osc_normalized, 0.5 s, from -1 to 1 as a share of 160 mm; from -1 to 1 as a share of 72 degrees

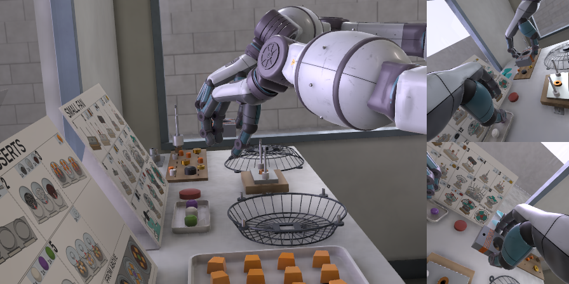R 755 -138 153, 10 -1 -100, 99 4 10, 50, tips 22 23 153, 33 94 154, 9 94 155. L 744 97 146, 25 -24 -94, -69 64 -35, 40, tips 22 -28 153, 30 -88 154, 6 -88 154. Base. Camera 707 1263 386, 5 -98 -20, -100 -4 -5

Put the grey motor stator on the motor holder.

[-0.489, 0.315, 0.008, 0.001, 0.013, 0.014, 0.40, 0.000, 0.000, 0.000, 0.000, 0.000, 0.000, 0.000, 0.000, 0.000, 0.000, 0.000, 0.000, 0.000, 0.000, 0.000, 0.33, 0.000, 0.000, 0.000, 0.000, 0.000, 0.000, 0.000, 0.000, 0.000, 0.000, 0.000, 0.000]
